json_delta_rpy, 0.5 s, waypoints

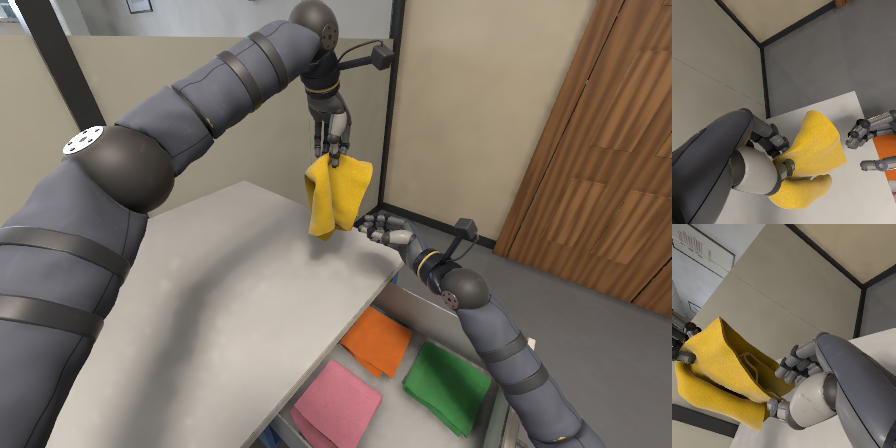R 619 10 979, 24 97 5, 97 -24 -11, 25, tips 15 27 125, 21 67 126, 4 67 125, -12 67 122, -28 69 109. L 658 86 1101, -23 4 -97, -96 18 23, 1, tips 16 -45 122, 21 -61 125, 4 -60 125, -13 -55 122, -28 -57 109. Base. Head 8 34. Camera 138 12 1304, 82 11 -56, 14 -99 0

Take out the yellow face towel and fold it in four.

{"right": {"position": {"x": 9.9, "y": 39.4, "z": 2.4}, "rotation": {"roll": 0.3, "pitch": 0.2, "yaw": -0.3}, "grip": 0.25, "thumb": {"thumb_x": 0.2, "thumb_y": -0.1, "thumb_z": 0.0}, "index": {"index_x": 0.0, "index_y": -0.4, "index_z": 0.0}, "middle": {"middle_x": 0.0, "middle_y": 0.1, "middle_z": 0.0}, "ring": {"ring_x": 0.0, "ring_y": -0.2, "ring_z": 0.0}, "little": {"little_x": 1.0, "little_y": -1.0, "little_z": 0.0}}, "left": {"position": {"x": 0.1, "y": -0.2, "z": 0.1}, "rotation": {"roll": 0.0, "pitch": 0.0, "yaw": -0.1}, "grip": 0.00, "thumb": {"thumb_x": 3.1, "thumb_y": -22.1, "thumb_z": -12.2}, "index": {"index_x": -1.0, "index_y": 17.4, "index_z": -7.1}, "middle": {"middle_x": -0.1, "middle_y": 7.7, "middle_z": -3.0}, "ring": {"ring_x": 0.0, "ring_y": -0.7, "ring_z": -0.1}, "little": {"little_x": 0.1, "little_y": -0.8, "little_z": 0.0}}}
